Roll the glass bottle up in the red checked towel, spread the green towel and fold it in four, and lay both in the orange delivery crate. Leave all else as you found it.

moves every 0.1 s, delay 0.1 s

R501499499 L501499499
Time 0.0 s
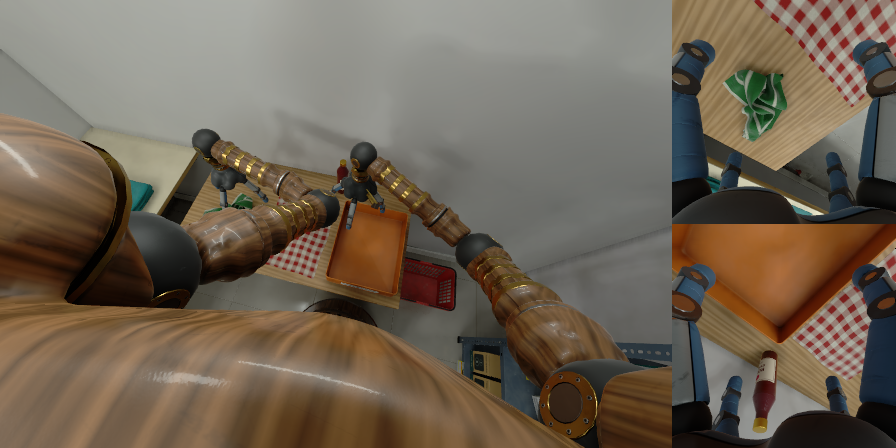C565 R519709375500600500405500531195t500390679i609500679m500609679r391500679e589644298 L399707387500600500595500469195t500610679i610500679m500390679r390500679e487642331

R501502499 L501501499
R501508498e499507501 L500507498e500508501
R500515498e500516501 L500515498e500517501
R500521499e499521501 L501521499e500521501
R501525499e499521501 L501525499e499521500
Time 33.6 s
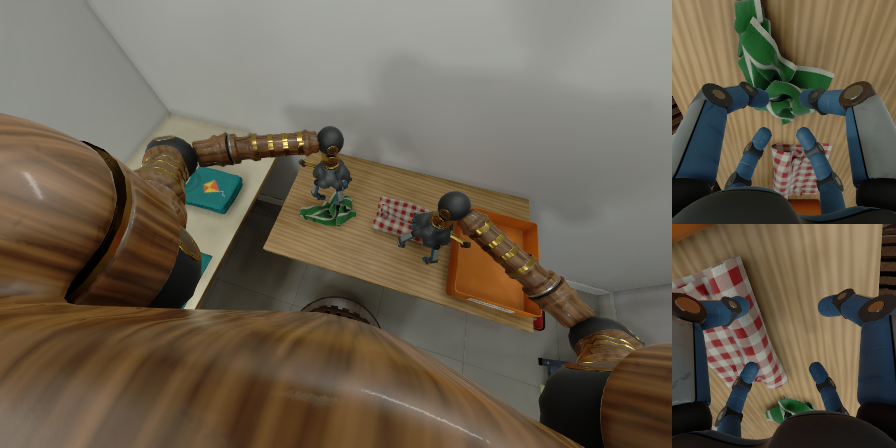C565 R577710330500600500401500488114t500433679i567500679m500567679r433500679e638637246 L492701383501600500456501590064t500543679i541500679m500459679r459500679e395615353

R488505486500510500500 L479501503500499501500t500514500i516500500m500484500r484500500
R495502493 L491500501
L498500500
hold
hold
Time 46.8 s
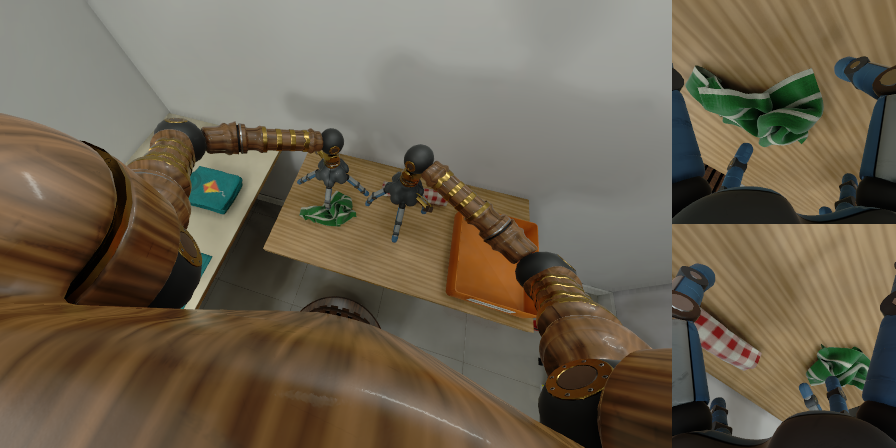C565 R557702366500600500401500517195t500390679i645500659m500609679r354500657e620637282 L495715395500600500526500597147t500587679i646500658m500421679r354500658e402608360

L509510508500518499500t500492500m500512500
L506505505500512499500t500492500m500512500
L503502501t500492500m500512500
L501500499501501500500t500491500m500512500
Lt500491500m500512500
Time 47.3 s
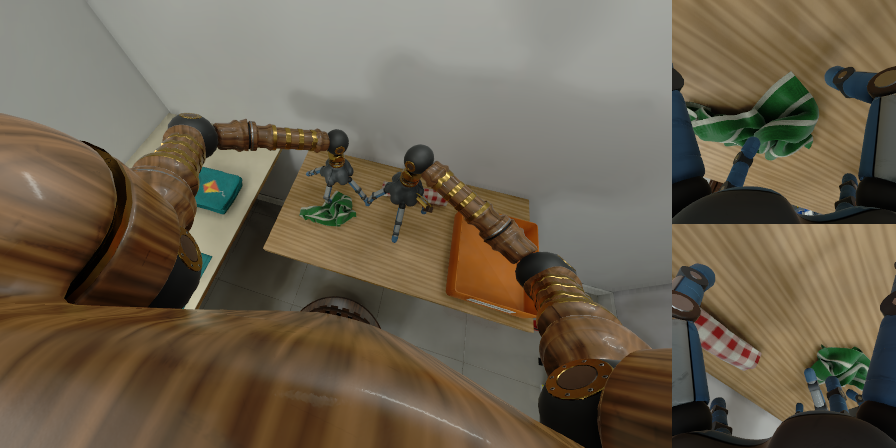C565 R557702366500600500401500517195t500390679i645500659m500609679r354500657e620637282 L499720398500600500549500587117t500575679i646500658m500438679r354500658e409608363

R500499499 Lt500489500m500512500
Lt500488500m500512500
Lt500488500m500512500
Lt500488500m500513500
Lt500488500m500513500
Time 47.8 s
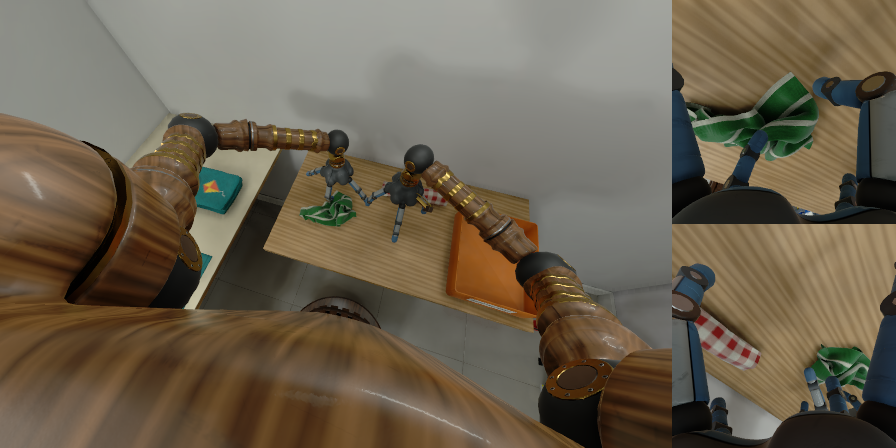C565 R557702366500600500401500517195t500390679i645500659m500609679r354500657e620637282 L499720398500600500549500587083t500558679i646500658m500455679r354500658e409608363

Lt500488500m500506500
Lt500488500m500506500
Lt500488500
Lt500488500
Lt500496498i499500501m500509496r501500501
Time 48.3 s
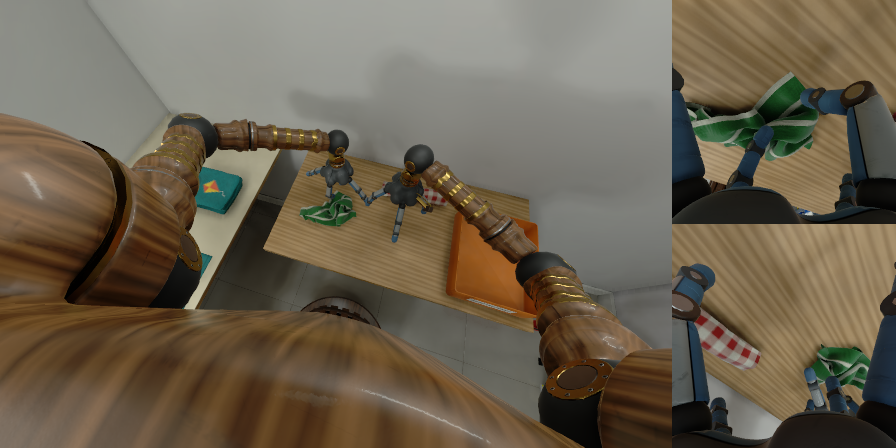C565 R557702366500600500401500517195t500390679i645500659m500609679r354500657e620637282 L499720398500600500549500587053t500539679i646500658m500466679r354500658e409608363

Lt500499500i500499500m500501500r499500500
Lt500498500m500499500
L499501498i500500499
L499503498
L499505499i502500498
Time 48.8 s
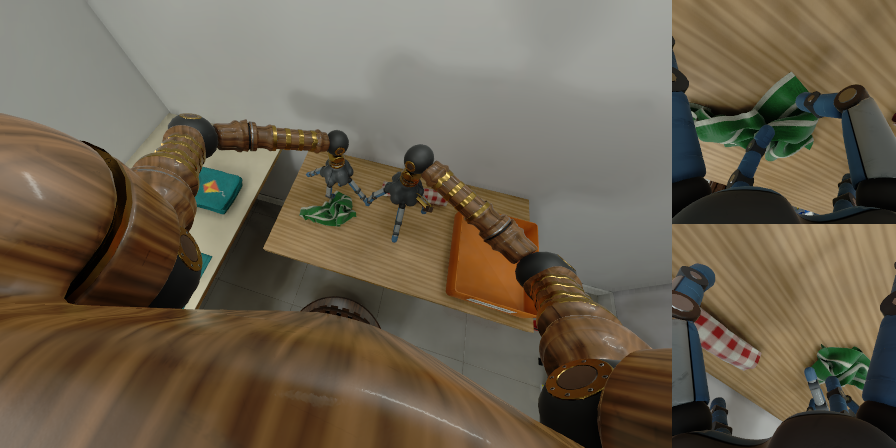C565 R557702366500600500401500517195t500390679i645500659m500609679r354500657e620637282 L499720398500600500549500587046t500533679i644500660m500468679r354500658e409608363

L499506499i503500497
L499507499i503500497
L499509499500499500500i505500496
L499510498i503500497
L499514498i503500497
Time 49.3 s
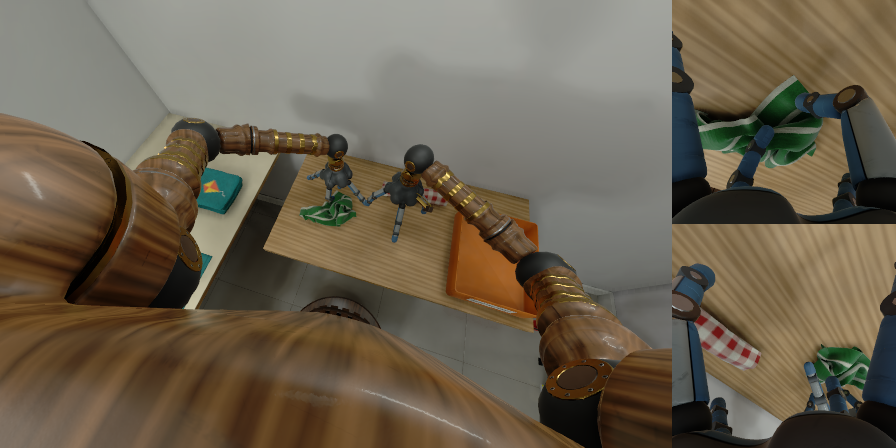C565 R557702366500600500401500517195t500390679i645500659m500609679r354500657e620637282 L498725398500600500548500588046t500533679i642500661m500467679r355500658e410610362

L500518498i505500496
L500518498i503500497
L500515499
L500511499i504500496
L500506499i503500497
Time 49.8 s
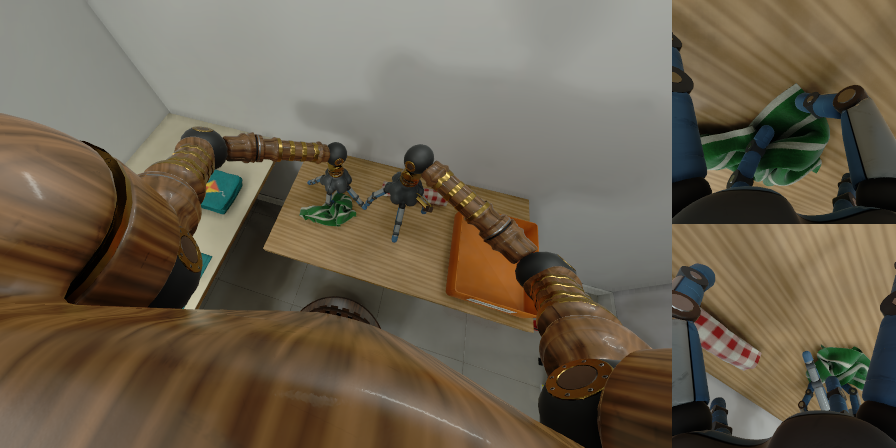C565 R557702366500600500401500517195t500390679i645500659m500609679r354500657e620637282 L498734398500600499548501587046t500533679i641500662m500467679r355500658e413615360

Li503500497
Li503500497
Li503500497
Li503500497
Li507500494
Lt500496501m500504501
hold
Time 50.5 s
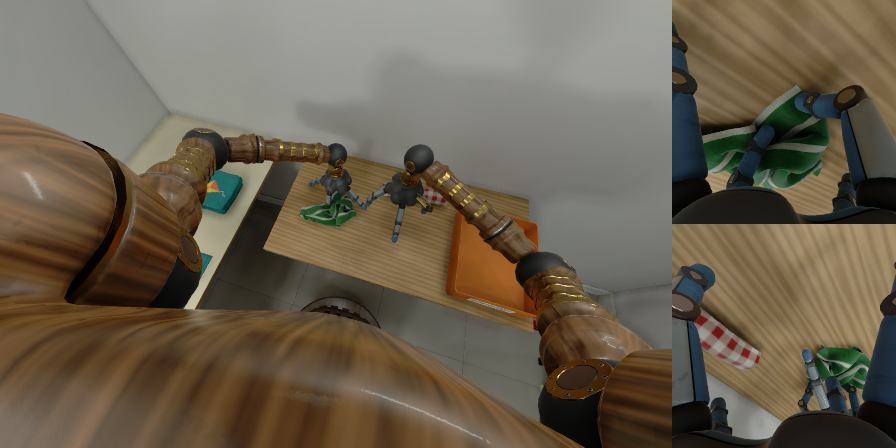C565 R557702366500600500401500517195t500390679i645500659m500609679r354500657e620637283 L498735398500600500548500588045t500532678i639500664m500468678r355500658e413616360

Lt500495500
Lt500494499m500505500
Lt500494499m500505500
Lt500495500
Lt500496501m500504501
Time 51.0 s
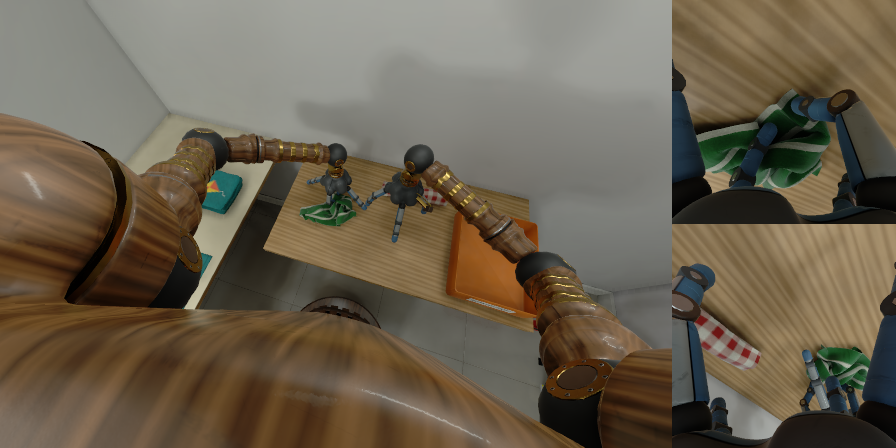C565 R557702366500600500401500517195t500390679i645500659m500609679r354500657e620637283 L498735398500600500548500588031t500525678i646500657m500474678r355500658e413616360

Lt500496501m500503501
Lt500495500m500504500
Lt500494499m500505500
Lt500494499
Lt500495500m500504501
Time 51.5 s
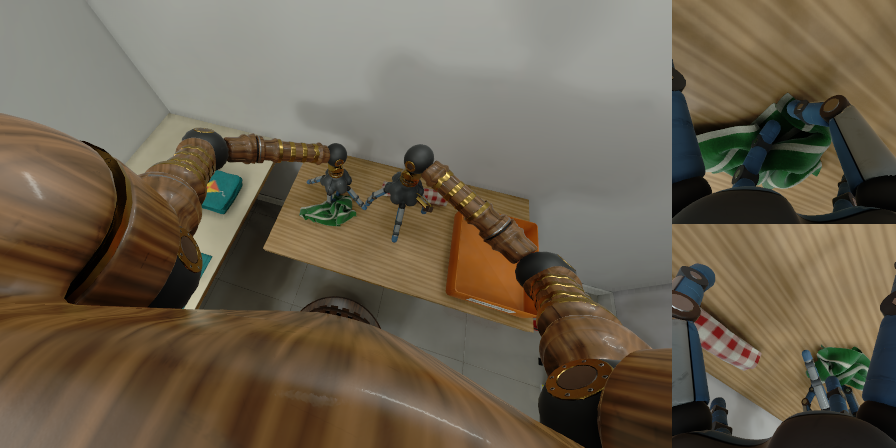C565 R557702366500600500401500517195t500390679i645500659m500609679r354500657e620637283 L498735398500600500548500588018t500518679i646500657m500481678r355500658e413616360

Lt500496501m500503501
Lt500496501m500503501
Lt500495500m500504500
Lt500494499m500505500
Lt500494499m500505500
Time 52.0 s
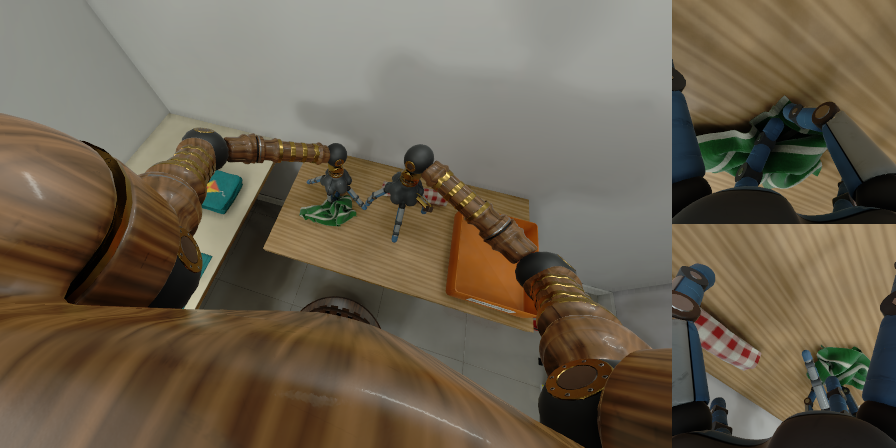C565 R557702366500600500401500517195t500390679i645500659m500609679r354500657e620637283 L498734398500600500548500588006t500512679i646500657m500486679r355500658e413616360

Lt500495499m500500499
Lt500490495i499500501m500511494r501500500
Lt500480488i495500504m500525484r504500503
L499503498t500473481i491500507m500537473r507500506
Lt500473481i492500507m500536473r507500506
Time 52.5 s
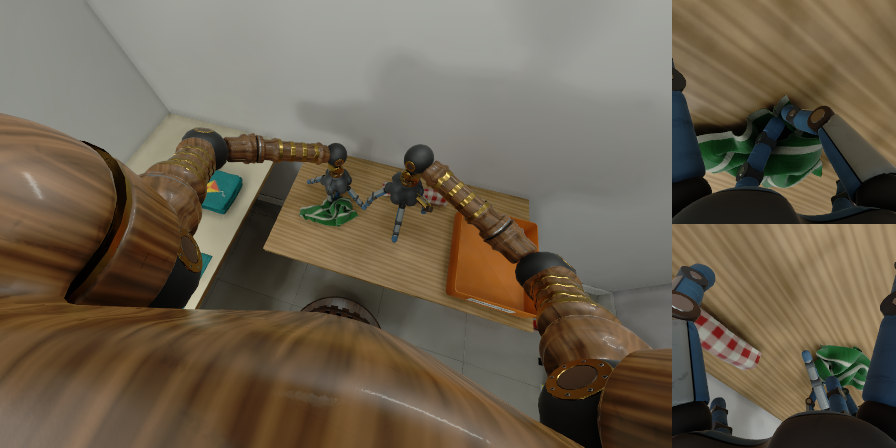C565 R557702366500600500401500517195t500390679i645500659m500609679r354500657e620637283 L498734398500600500548500588001t500509680i645500659m500488678r359500662e413616360

Li492500506m500535474r506500504
Li492500506r506500504
Li492500506
Li492500505r507500504
Li493500505r507500504
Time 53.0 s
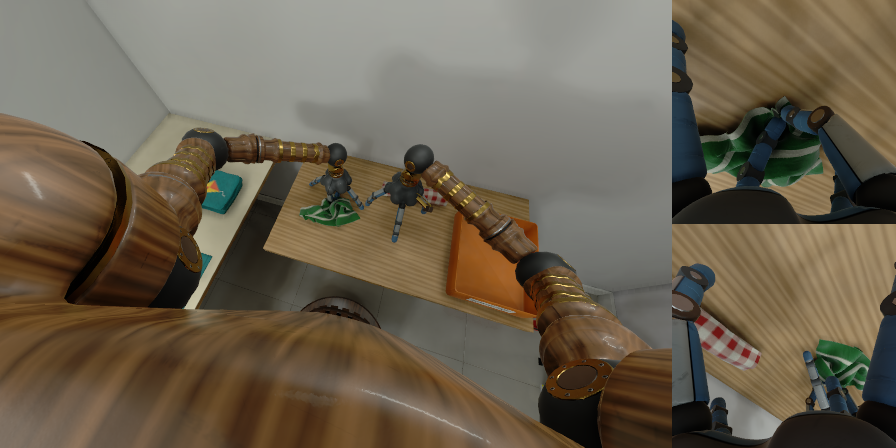C565 R557702366500600500401500517195t500390679i645500659m500609679r354500657e620637283 L498734398500600500548500588000t500508679i632500668m500489678r369500669e413616360

L499499498i497500502r507500504
L499495498i497500502r507500504
L497488499i501500499r506500503e498492504
Rt500502500m500499500 L494482501e494488505
R495501499500498500500t500507500m500494500 L486483504r503500501
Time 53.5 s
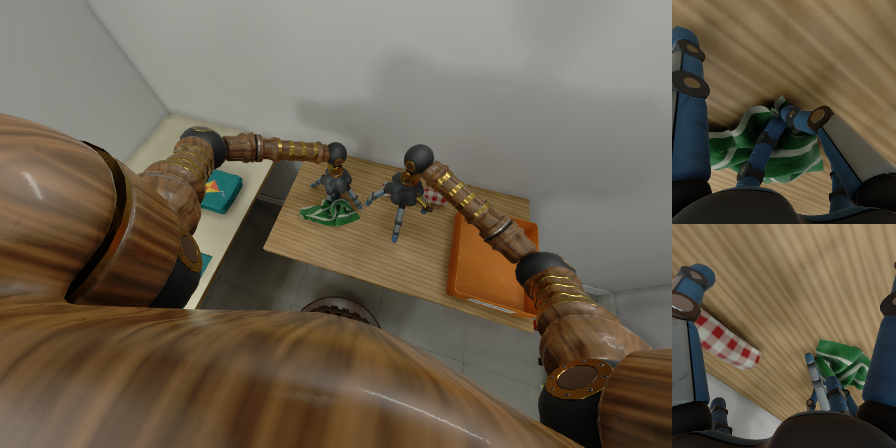C565 R557702366500600500401500517195t500390679i645500659m500609679r354500657e620637282 L498732398500600500548500588000t500508679i624500675m500490678r379500675e412614361

R487503499500496500500t500513500m500488500 L476488506r503500501
R476507500500493500500t500512500m500489500 L467494509r503500501
R465512501500490500500t500509500m500489500 L462498510r503500501
R457514502500487500500t500506500m500489500e479497525 L459499511
R455515503500486500500t500504500m500489500 L459499512
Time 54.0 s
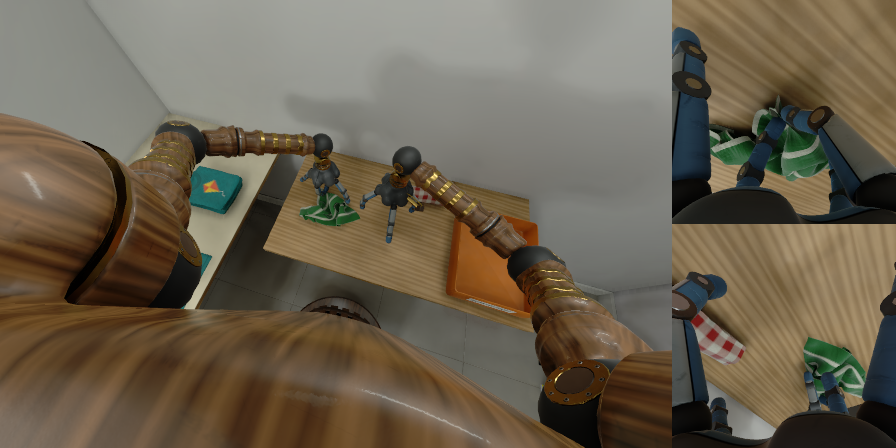C565 R547705366500600500400500507172t500405679i645500659m500596679r354500657e615638288 L483727403500600500548500588000t500508679i624500674m500490678r384500677e400609359

R455515502500486500500t500505500m500489500 L461500511
R454515501501486501500t500506500m500489500 L464499510e484493494
R456514501501486501500t500508500m500489500 L472498507
R459514501501487500500t500508500m500489500 L481498504
R468511501501490501500t500508500m500489500 L491500502
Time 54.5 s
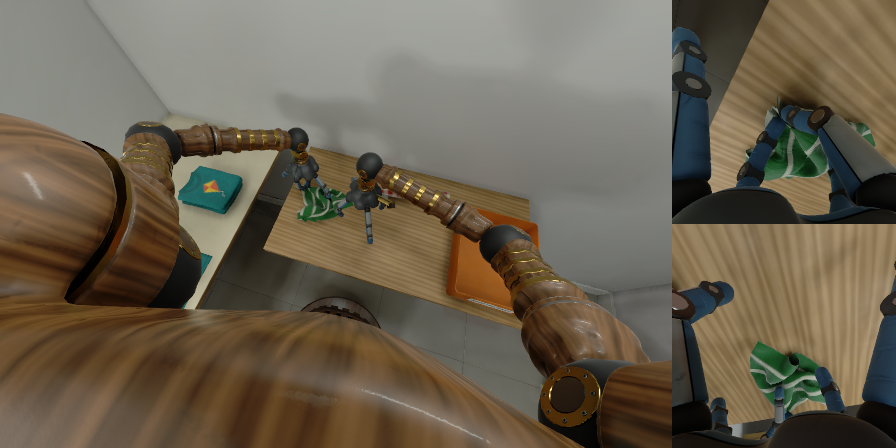C565 R522714368500600499402500479146t500413679i645500659m500580679r354500657e600636301 L463727409500600500548500588000t500508679i624500674m500490678r385500677e389606354

R479506501501493501500t500508500m500488500 L497499500
R490502500t500508500m500488500
R497500499t500508500m500488500
Rt500508500m500488500 L501499499
Rt500510500m500488500
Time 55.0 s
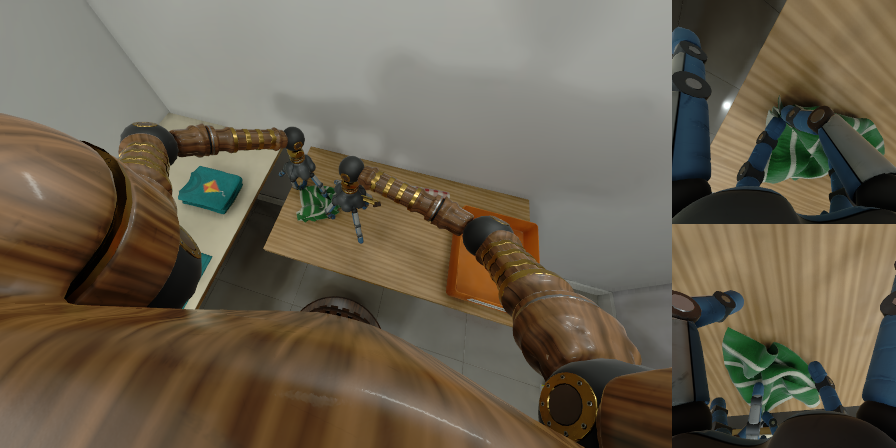C565 R511718369500600500405500468117t500426679i645500659m500563679r354500657e592636305 L461727410500600500548500588000t500508679i624500674m500490678r385500677e388606354

Rt500512500m500487500
Rt500512500m500487500
Rt500512500m500487500
R502500499t500512500m500487500
Rt500512500m500494500
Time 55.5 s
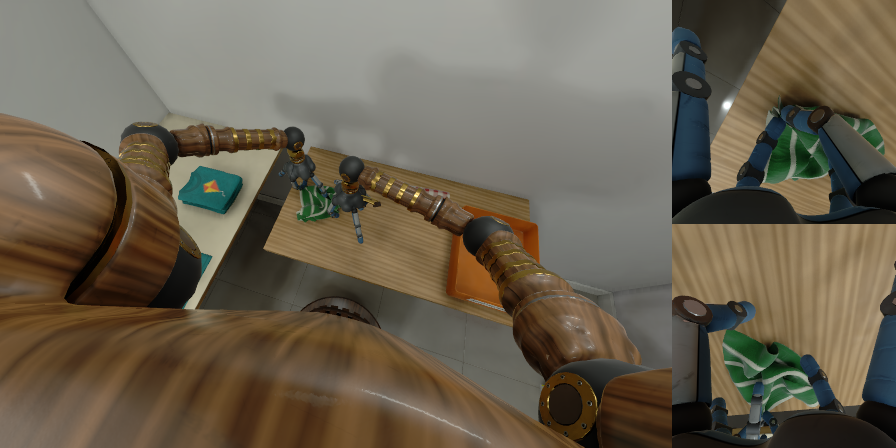C565 R511718369500600500405500468083t500443679i645500659m500545679r354500657e593636305 L461727410500600500548500588000t500508679i624500674m500490678r385500677e388606354

Rt500512500m500494499
Rt500512500
Rt500506500
Rt500506497i499500501m500487495r502500502
Rt500503500i501500499m500499500r499500500
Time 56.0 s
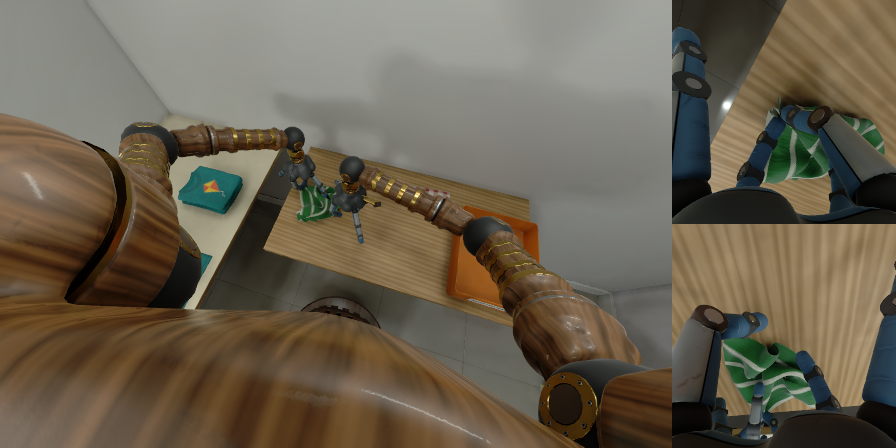C565 R511718369500600500405500468056t500460679i645500659m500536679r354500657e593636305 L461727410500600500548500588000t500508679i624500674m500490678r385500677e388606354

Rt500505498i500500499m500495498r501500501
Rt500511496i498500502m500489495r505500505
Rt500501501i502500498m500503502r500501500
R501499502500502500500t500500502m500504503r499500499 L499499498
R503499507500505500500t500494503m500507504 L496499496
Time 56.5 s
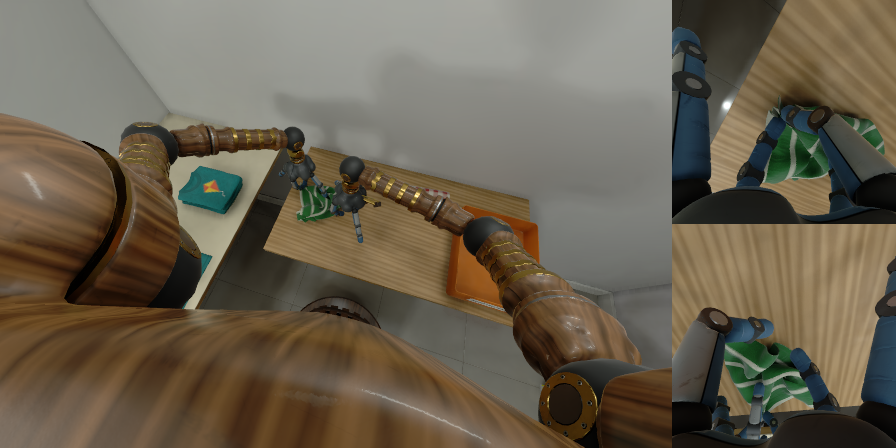C565 R511718369500600500405500468035t500470675i641500662m500525675r356500660e593636305 L461727410500600500548500588000t500508679i624500674m500490678r385500677e388606354

R504500514500510500500t500502499i502500498m500496499r499500499 L492499494501501500500
R505501521500515500500t500501500i504500496m500502500r495500496 L489499493501502500500
R505501526500518500500m500502501e487494511 L488499492500502500500
R504501528501519500500t500500501r496500497e485493513 L487499492500502500500
R499501527501518500500e481493513 L490498493500502500500
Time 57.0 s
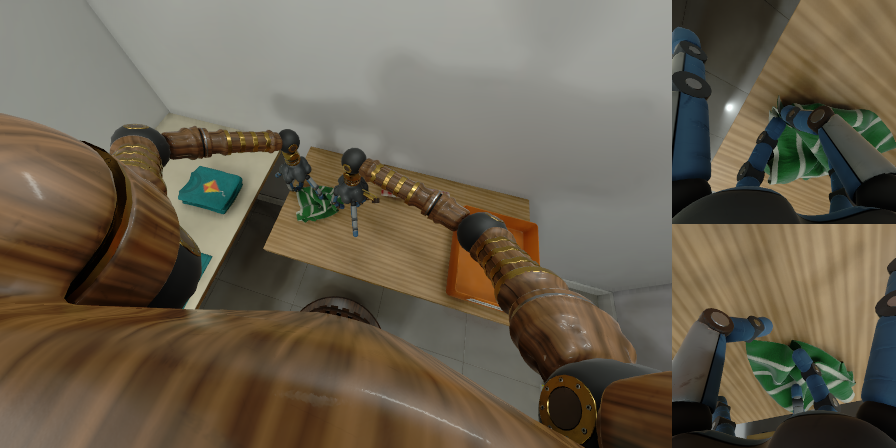C565 R513719379500600499400500490044t500467678i642500661m500531678r355500658e588634309 L456727407500600501550499586000t500508679i624500674m500490678r385500677e384605351

R492501524501517500500 L494498495
R487501521501515500500 L497499497
R485501519501512500500
R487501515501509500500
R491500510501507500500
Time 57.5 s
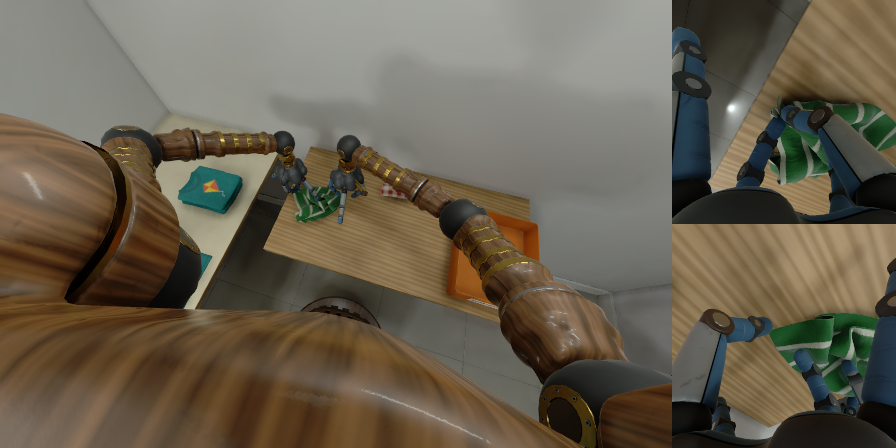C565 R508720393500600499402500521046t500467679i642500661m500533679r355500658e576630316 L452727405500600500552499586000t500508679i624500674m500490678r385500677e381604349

R496499504
R499499500
hold
R501499498501500500500
hold
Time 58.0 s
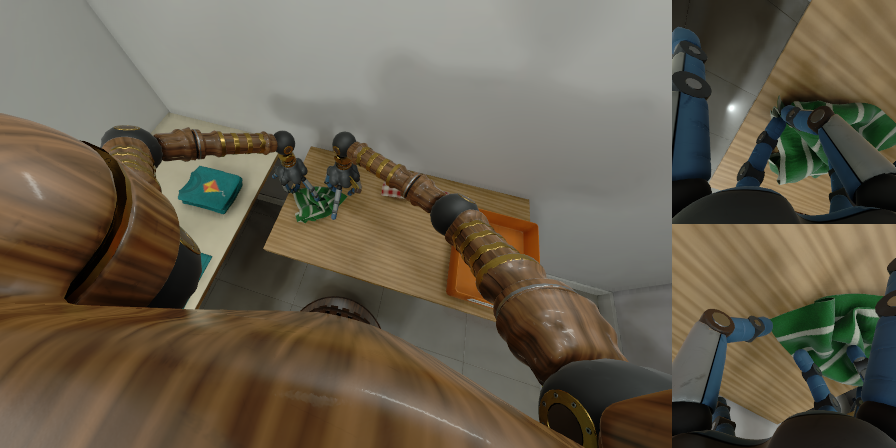C565 R506720396500600499404500527046t500467679i642500661m500533679r355500658e571629318 L453727405500600500552500586000t500508679i624500674m500490678r385500677e381604349

hold
R499501501500498500500
R497505504500496500500
R494510507501494501500
R493516509501492501500
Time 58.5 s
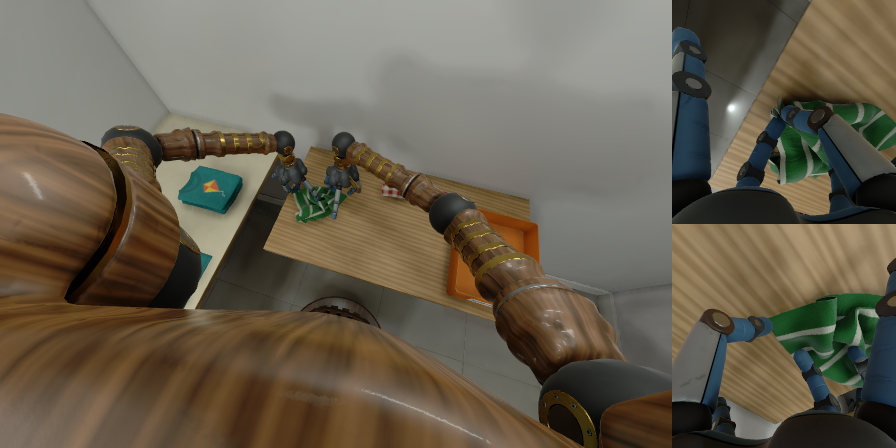C565 R505722398500600500403500524046t500467679i642500661m500533679r355500658e569628318 L452727405500600500552500586000t500508679i624500674m500490678r385500677e381604349

R495519507501493500500
R497519504501496500500
R499517500
R501513499
R501508498
